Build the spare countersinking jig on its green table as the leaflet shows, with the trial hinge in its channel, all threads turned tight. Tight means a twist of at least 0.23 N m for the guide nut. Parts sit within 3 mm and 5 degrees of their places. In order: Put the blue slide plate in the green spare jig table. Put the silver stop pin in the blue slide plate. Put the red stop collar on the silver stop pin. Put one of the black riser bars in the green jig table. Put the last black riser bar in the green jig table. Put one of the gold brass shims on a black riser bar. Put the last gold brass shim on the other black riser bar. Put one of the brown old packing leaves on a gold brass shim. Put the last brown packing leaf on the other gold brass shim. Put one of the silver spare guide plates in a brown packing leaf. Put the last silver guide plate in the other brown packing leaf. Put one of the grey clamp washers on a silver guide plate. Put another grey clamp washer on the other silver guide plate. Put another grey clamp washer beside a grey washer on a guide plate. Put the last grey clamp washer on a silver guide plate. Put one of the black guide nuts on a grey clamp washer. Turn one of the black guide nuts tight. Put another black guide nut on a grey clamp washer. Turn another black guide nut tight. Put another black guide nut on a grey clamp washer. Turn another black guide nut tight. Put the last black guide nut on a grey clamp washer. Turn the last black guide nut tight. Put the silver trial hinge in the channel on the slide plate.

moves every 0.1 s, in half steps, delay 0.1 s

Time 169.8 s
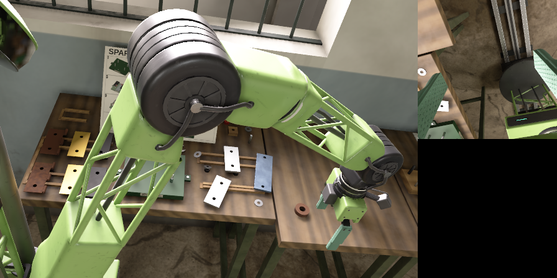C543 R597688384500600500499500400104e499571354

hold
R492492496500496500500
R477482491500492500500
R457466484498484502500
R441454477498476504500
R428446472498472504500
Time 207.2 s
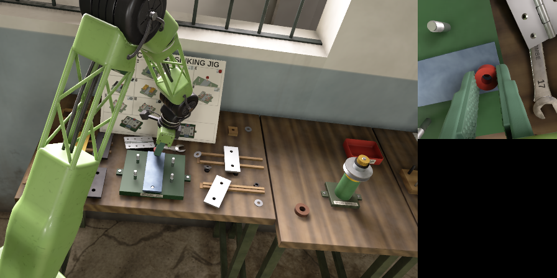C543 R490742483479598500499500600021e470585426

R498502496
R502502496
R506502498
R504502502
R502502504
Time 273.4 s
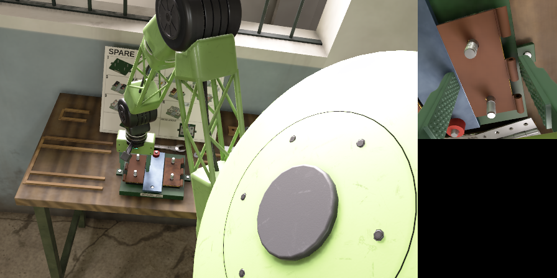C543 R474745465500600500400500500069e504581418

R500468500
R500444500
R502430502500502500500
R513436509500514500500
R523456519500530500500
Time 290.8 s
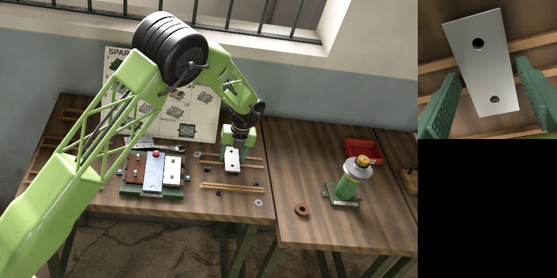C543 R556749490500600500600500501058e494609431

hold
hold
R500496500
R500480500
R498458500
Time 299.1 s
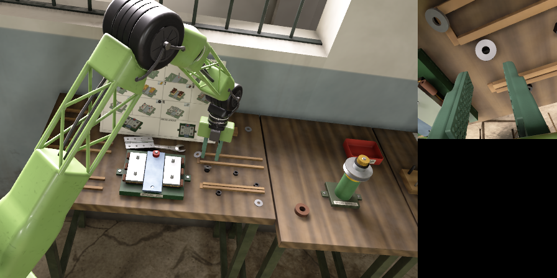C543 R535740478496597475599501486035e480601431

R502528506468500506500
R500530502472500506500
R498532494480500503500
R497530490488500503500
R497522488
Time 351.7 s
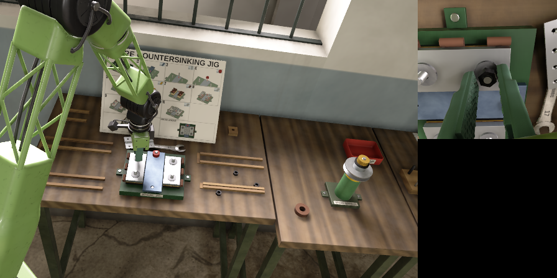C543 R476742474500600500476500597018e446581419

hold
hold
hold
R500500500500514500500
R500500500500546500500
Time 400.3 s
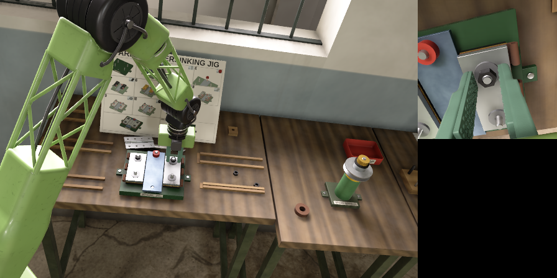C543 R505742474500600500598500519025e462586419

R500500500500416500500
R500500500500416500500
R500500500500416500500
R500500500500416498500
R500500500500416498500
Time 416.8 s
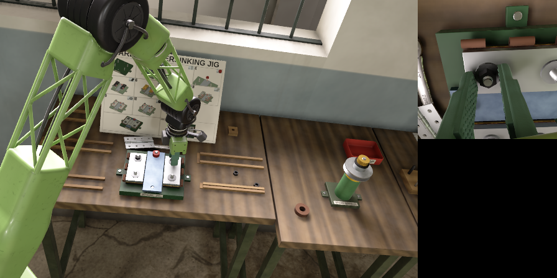C543 R505743474500600500529500404025e462587420

R500500500500416500500
R500500500500416500500
R500500500500416500500
R500500500500416500500
R500500500500416500500
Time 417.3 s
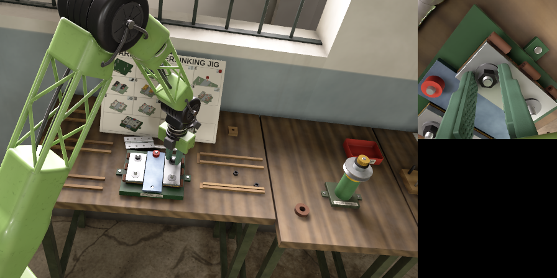C543 R505743474500600500588500452025e462586420

R500500500500416500500
R500500500500416500500
R500500500500416500500
R500500500500416500500
R500500500500416500500
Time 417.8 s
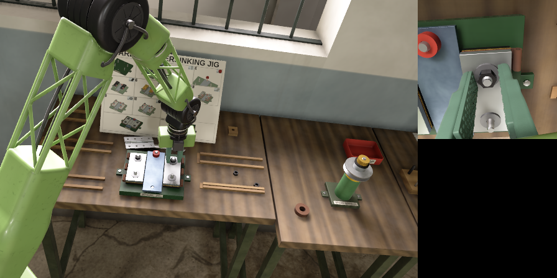C543 R505743474500600500596500527025e462586420

R500500500500416500500
R500500500500416500500
R500500500500418500500
R500500500500418500500
R500500500500416500500
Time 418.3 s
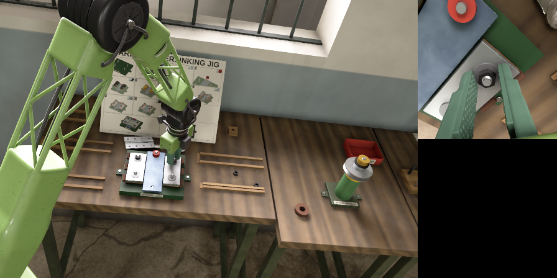C543 R505743474500600500550500587025e463587420

R500500500500416500500
R500500500500426500500
R500500500500458500500
R500500500500486500500
hold
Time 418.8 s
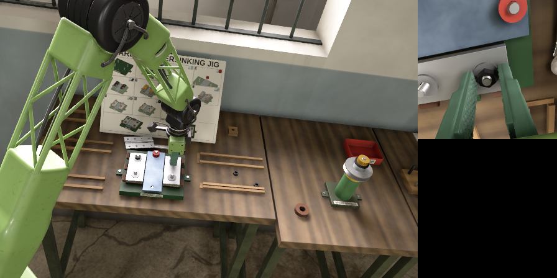C543 R505743474500600500494500600025e463587420

hold
R500500500500500500475
hold
hold
R500500500
hold
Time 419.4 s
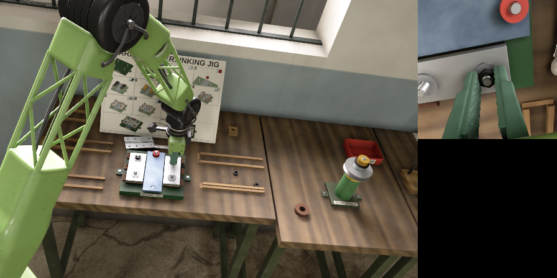C543 R505743474500600500493500600016e463587420

hold
R500500500500512498500
R500500500500542498500
R500500500500570500500
R500500500500582500500
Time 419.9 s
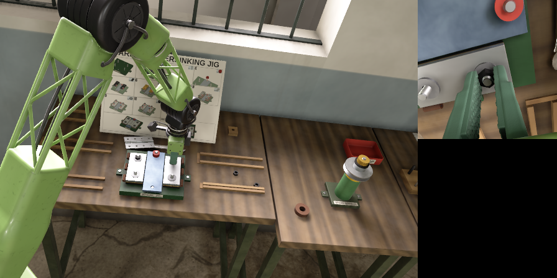C543 R505743474500600500507500600016e462586420

R500500500500584500500
R500500500500584500500
R500500500500584500500
R500500500500584500500
R500500500500584500500
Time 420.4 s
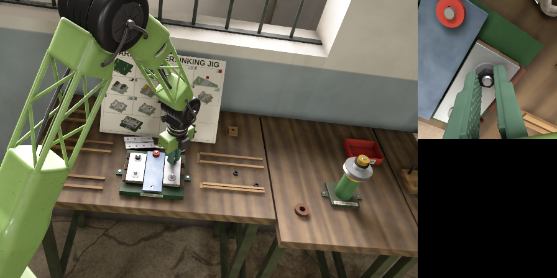C543 R505743474500600500574500567016e462587420

R500500500500584500500
R500500500500584500500
R500500500500584500500
R500500500500584500500
R500500500500582500500
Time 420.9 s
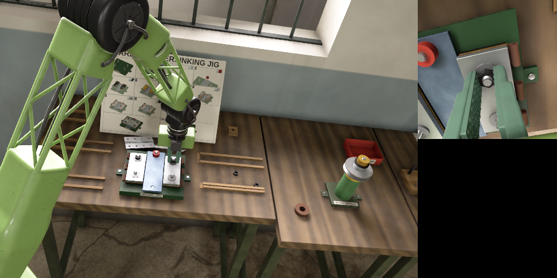C543 R505743474500600500600500495016e463587420

R500500500500582500500
R500500500500584500500
R500500500500584500500
R500500500500584500500
R500500500500584500500
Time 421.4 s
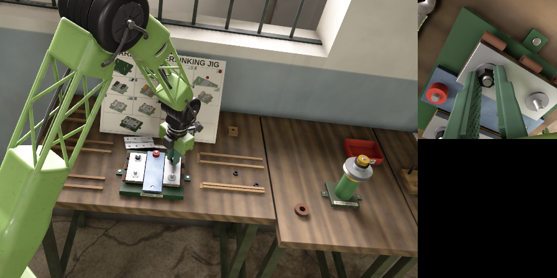C543 R504743474500600500568500427016e463587420

R500500500500584498500
R500500500500584498500
R500500500500584500500
R500500500500584500500
R500500500500584500500
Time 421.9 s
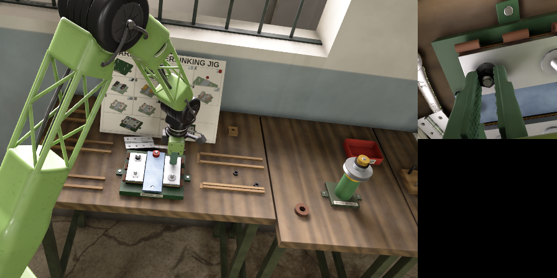C543 R504743474500600500497500400016e462587420

R500500500500584500500
R500500500500584500500
R500500500500584500500
R500500500500584500500
R500500500500584500500
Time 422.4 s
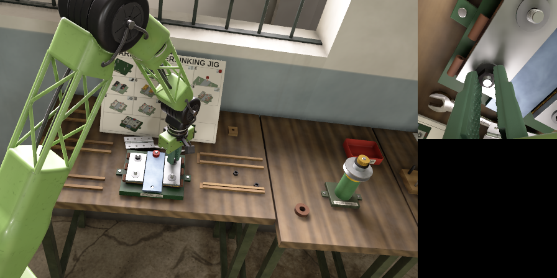C543 R504743474500600500427500431016e463587420

R500500500500584500500
R500500500500584500500
R500500500500582500500
R500500500500582498500
R500500500500584498500
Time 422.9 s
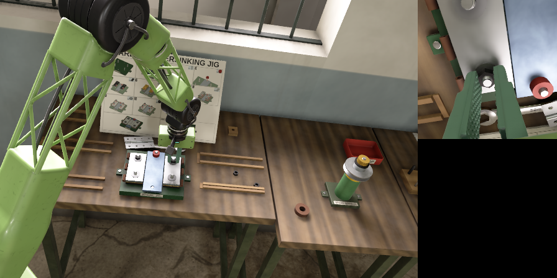C543 R505743474500600500400500502016e463587420

R500500500500564500500
hold
R500500500500506500500
hold
R500500500500500500510
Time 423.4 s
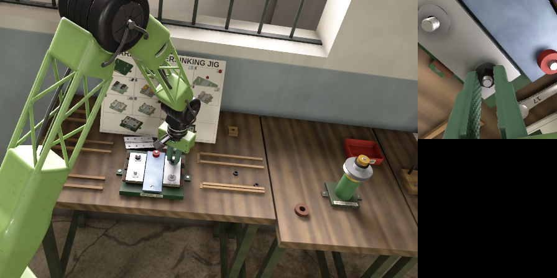C543 R505743474500600500410500544016e463587420

R500500500500500500509
hold
hold
hold
R500500500500478500500
R500500500500444500500
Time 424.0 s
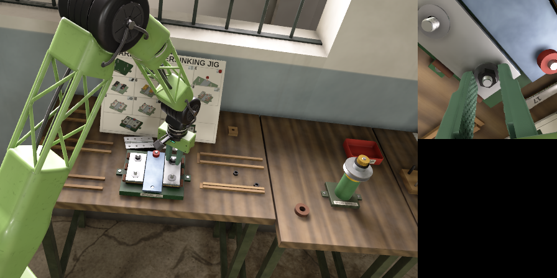C543 R505743474500600500410500544025e463587420

R500500500500422500500
R500500500500416500500
R500500500500416500500
R500500500500416500500
R500500500500416500500
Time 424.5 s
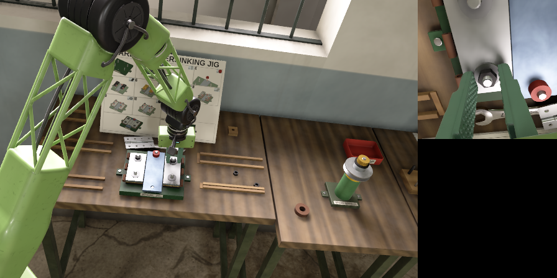C543 R505743474500600500402500480025e463587420

R500500500500418500500
R500500500500418500500
R500500500500416500500
R500500500500416500500
R500500500500416500500
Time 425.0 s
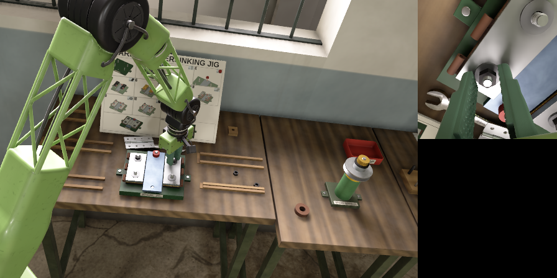C543 R505743474500600500444500417025e463587420

R500500500500416500500
R500500500500416500500
R500500500500416500500
R500500500500416500500
R500500500500416500500
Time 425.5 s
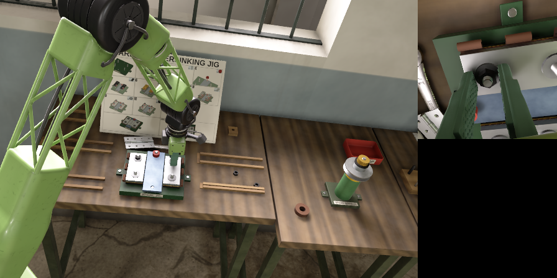C543 R505743474500600500518500402025e463587420

R500500500500416500500
R500500500500416500500
R500500500500416500500
R500500500500416500500
R500500500500418500500
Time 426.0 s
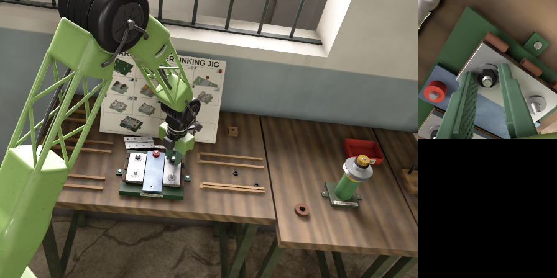C543 R505743474500600500586500450025e463587420

R500500500500418500500
R500500500500416498500
R500500500500416498500
R500500500498416500500
R500500500498416500500
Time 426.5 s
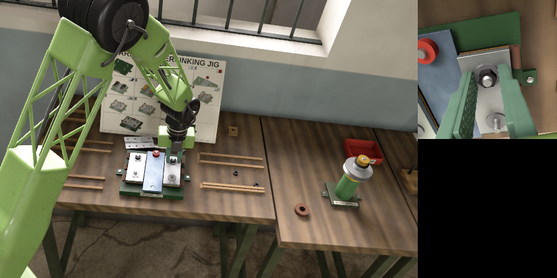C543 R505743474500600500599500517025e462586420

R500500500500416500500
R500500500500416500500
R500500500500416500500
R500500500500416500500
R500500498500416500500
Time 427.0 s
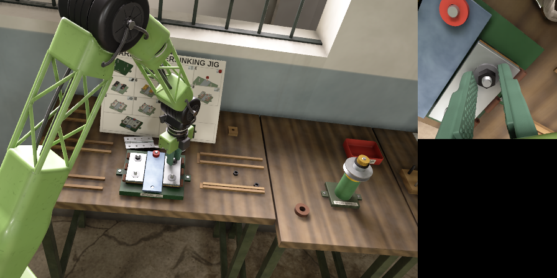C543 R505743474500600500558500581025e463587420

R500502500500416500500
R500500500500422500500
R500500500500452500500
R500500500500482500500
hold
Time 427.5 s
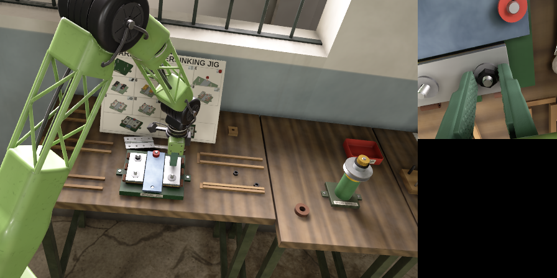C543 R505743474500600500495500600025e463587420

hold
R500500500500502500475
hold
hold
hold
hold
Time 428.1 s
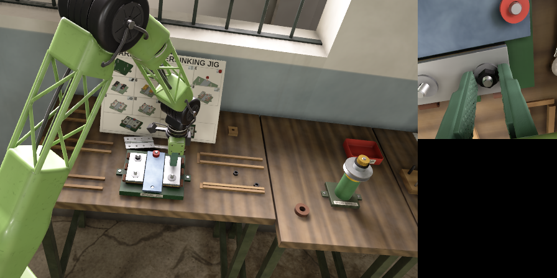C543 R505743474500600500494500600025e463587420

hold
hold
hold
R500500500500506500500
R500500500500534500500
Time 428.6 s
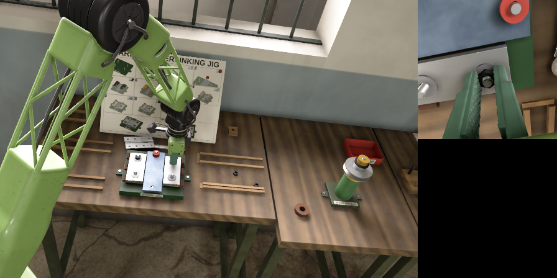C543 R505743474500600500494500600016e463587420

R500500500500564500500
R500500500500580500500
R500500500500584500500
R500500500500584500500
R500500500500582500500
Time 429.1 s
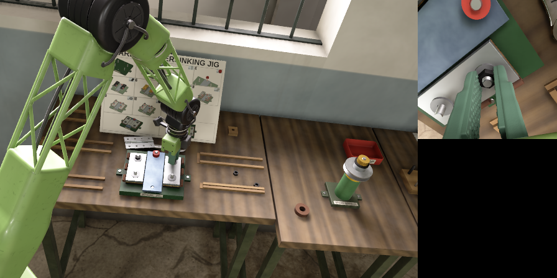C543 R505743474500600500547500588016e463587420

R500500500500582500500
R500500500500584500500
R500500500500584500500
R500500500500582500500
R500500500500582500500
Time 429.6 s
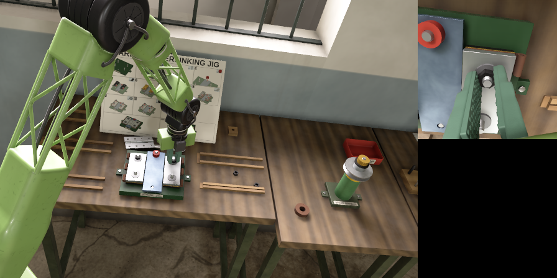C543 R505743474500600500595500530016e463587420

R500500500500584500500
R500500500500584500500
R500500500500584500500
R500500500500582500500
R500500500500582500500
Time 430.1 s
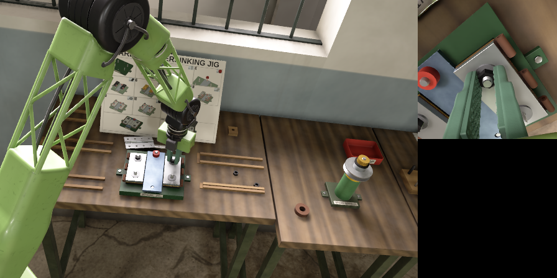C543 R505743474500600500589500455016e463587420

R500500500500584500500
R500500500500584500500
R500500500500582500500
R500500500500582500500
R500500500500584500500
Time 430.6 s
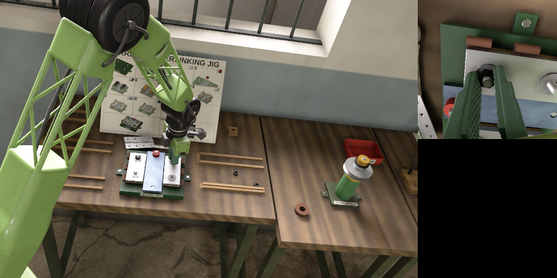C543 R505743474500600500533500406016e463587420

R500500500500584500500
R500500500500584500500
R500500500500584500500
R500500500500582500500
R500500500500570500500
